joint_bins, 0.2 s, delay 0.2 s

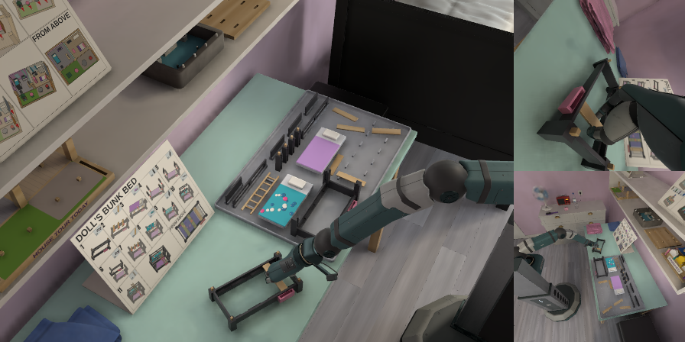R joints 58 81 61 -7 -37, 432 -620 41, -19 -37 -91, 87 -50 2, 8, tips 15 31 124, 16 63 125, 6 44 64. Torso joints 757. Base. Camera 1185 -149 1508, -54 -38 -75, -57 82 -1

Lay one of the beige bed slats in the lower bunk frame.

128 129 127 128 128 0 129 128 128 128 128 128 128 129 127 128 128 128 128
